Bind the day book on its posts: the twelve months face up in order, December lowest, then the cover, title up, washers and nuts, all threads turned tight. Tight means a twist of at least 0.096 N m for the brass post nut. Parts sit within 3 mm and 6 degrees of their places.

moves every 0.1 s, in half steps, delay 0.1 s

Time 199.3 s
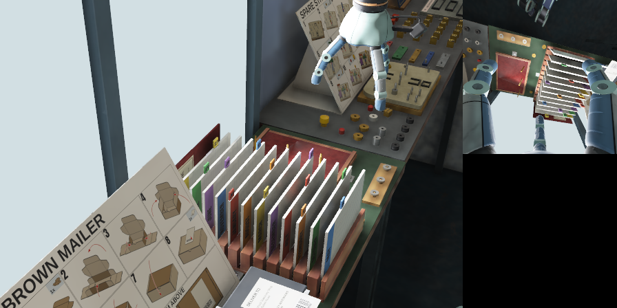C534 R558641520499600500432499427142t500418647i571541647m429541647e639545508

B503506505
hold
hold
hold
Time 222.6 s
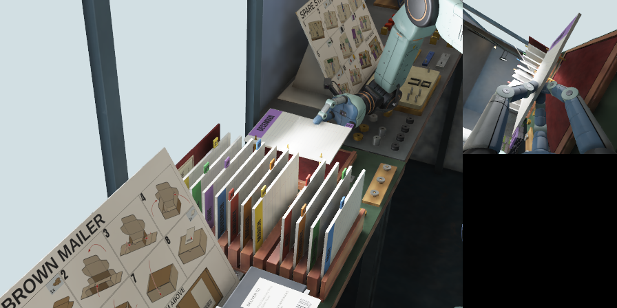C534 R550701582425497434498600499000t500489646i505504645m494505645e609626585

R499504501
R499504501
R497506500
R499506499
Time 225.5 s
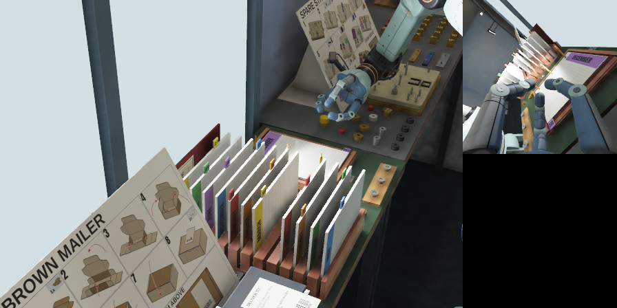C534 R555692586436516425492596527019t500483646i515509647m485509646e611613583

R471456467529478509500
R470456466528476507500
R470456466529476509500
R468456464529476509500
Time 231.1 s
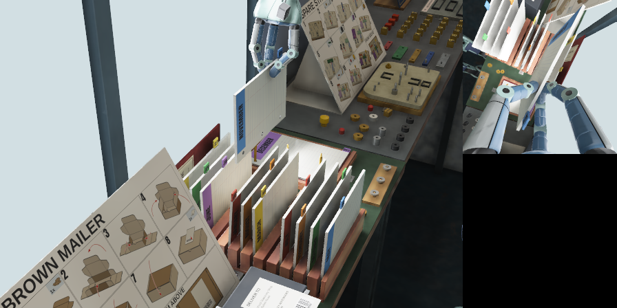C534 R518641537484591463414505551000t500490646i504504645m494505645e602558523

R526514530471522491500
R526514530471522491500
R528514529469522490500
R528514529471520488500
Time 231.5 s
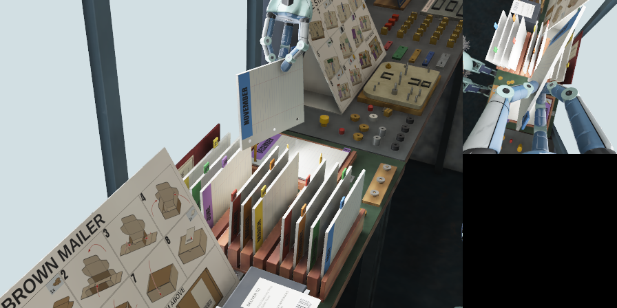C534 R524643543482582446424523561000t500490646i504504645m494505645e601561531

R528514529472520490500
R528514529471522491500
R528514529471522491500
R528512529471520491500
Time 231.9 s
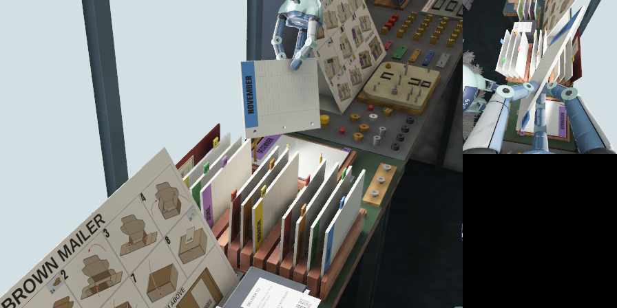C534 R530645549478570432437543565000t500490646i504504645m494505645e601565539

R527514527471520491500
R527514527472522490500
R529514527472522490500
R529516527471520491500
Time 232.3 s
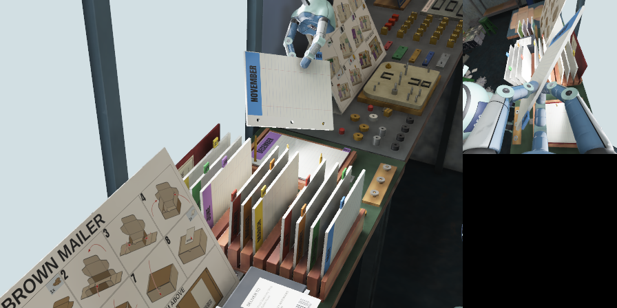C534 R536648555471556422451561562000t500490646i504504645m494505645e602569547

R527520527471520491500
R527524527471522491500
R527532527471522491500
R524538527472520490500
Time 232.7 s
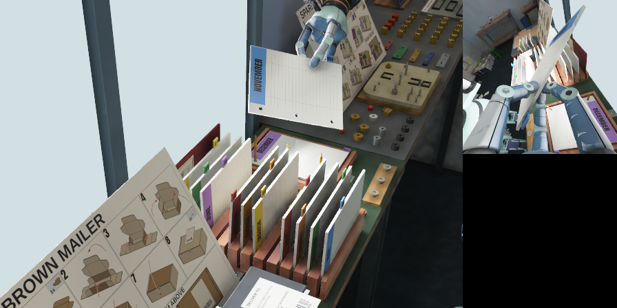C534 R541651561461540417465577554000t500490646i504504645m494505645e604575555

R521546527472520490500
R520554528471522491500
R520562528471522491500
R518568527472522490500
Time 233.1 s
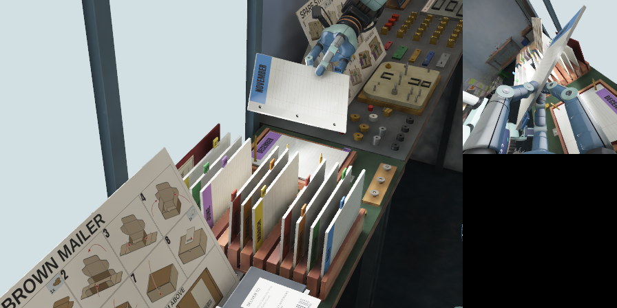C534 R546661568450525417479589540000t500490646i504504645m494505645e605584565

R517574525472522490500
R515574526472520493500
R515574526472520493500
R514572525474520491500
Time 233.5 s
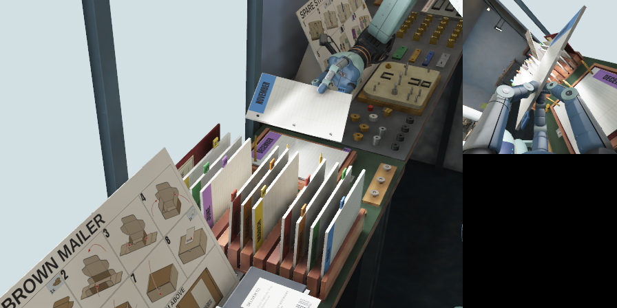C534 R549677574438511422490597521000t500490646i504504645m494505645e607600576

R513562521476518491500
R512548516482516492500
R508536512488512495500
R504522507492506497500
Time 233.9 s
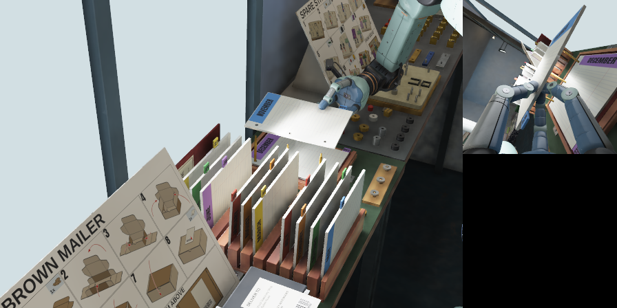C534 R552690579428502430498600504000t500490646i504504645m494505645e609613582

R501510504
hold
hold
hold
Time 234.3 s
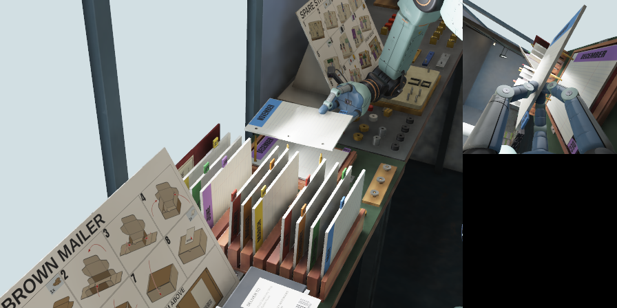C534 R553693580427500432500600500000t500490646i504504645m494505645e610617584

R500506500501502501500
R500512500503504500500
R503512500
R503508500501502501500
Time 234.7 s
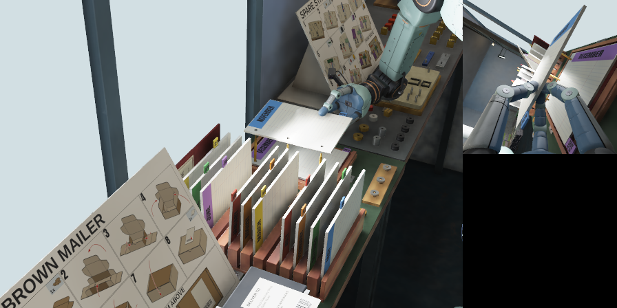C534 R553695580425501433500600502000t500490646i504504645m494505645e610617584

R500510500
R499514499
R500514500
R500512500
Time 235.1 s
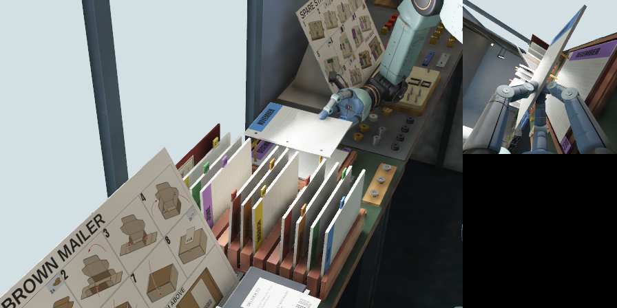C534 R553697580425501434499600502000t500490646i504504645m494505645e610619584

R499512501
R499510501
R499508499
R500506497
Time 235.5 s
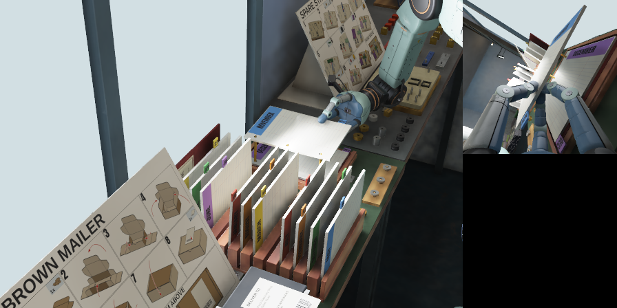C534 R553700580425501434499600502000t500490646i504504645m494505645e610622585

R501506499
R503506500
R503504500
R501504501
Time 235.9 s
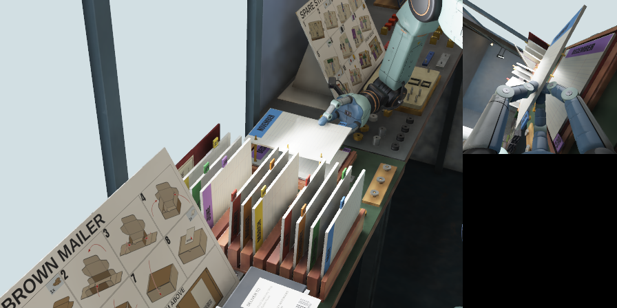C534 R553701580425501434499600502000t500490646i504504645m494505645e610623585

R500506503
R500506503
R499504501
R497504500
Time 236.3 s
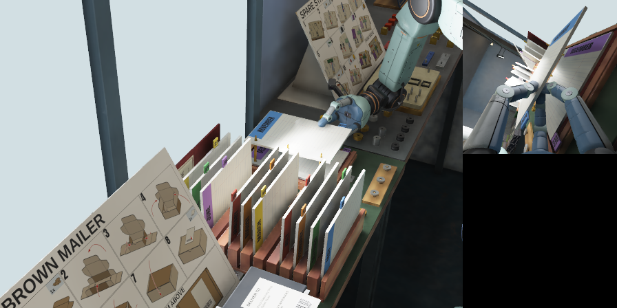C534 R553702580425501434499600502000t500490646i504505645m494505645e610624585

R499506499
R500506497
hold
R501500501
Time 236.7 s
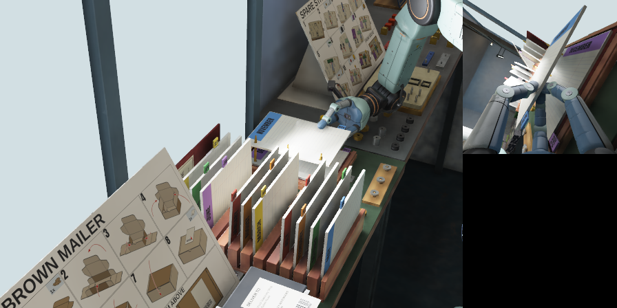C534 R553703580425501434499600502000t500490646i504504645m494505645e610625585

R501500501
hold
hold
R500504500504500499500t500518490i480487484m520488485
R500510500506500498500t500506497i493495495m507496496
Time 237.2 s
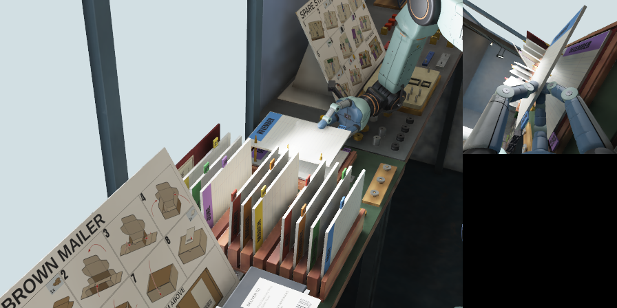C534 R553703580425501434499600502000t500490646i504504645m494505645e610625585

R500514500507500496500t500499500i501500500m499500500
R500516500507500496500t500497500i502502500m497502500
R499512499506500498500t500496500i504502500m496502500
R501510501506500498500t500495499i507503500m495502500
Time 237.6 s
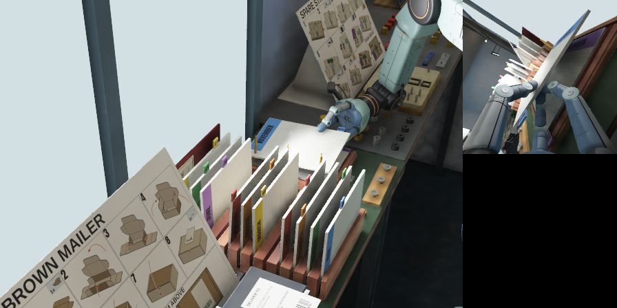C534 R553706580425506434501600507005t500487647i506506646m492506645e610625585

R509504510t500495500i508503500m495502501
R517498519t500498500m496502501
R525498526i504501501m497501501
R529496530i502500501
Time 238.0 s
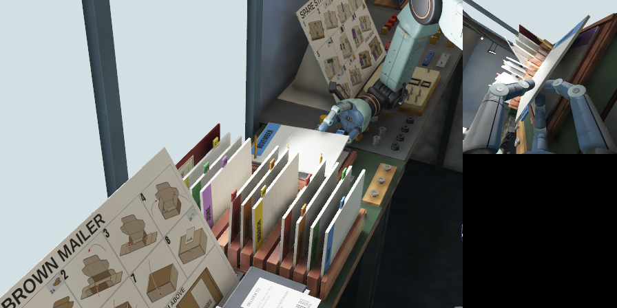C534 R555707582425508434502599510017t500482646i513509646m487508646e611625586

R529490533
R529480530
R527464519507494502500
R523450501514488504500
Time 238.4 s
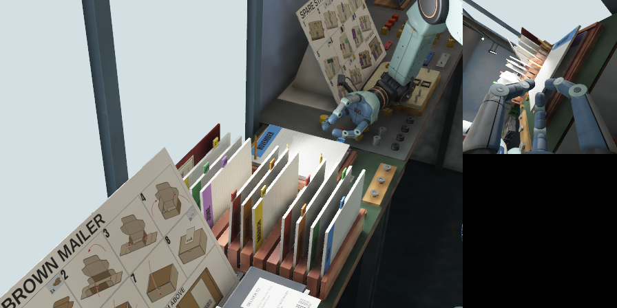C534 R561705589425508434502599510019t500482646i515509647m486508646e617625588

R511448479521482506500
R500454460526478509500
R496456453529476509500
R496454453528476507500
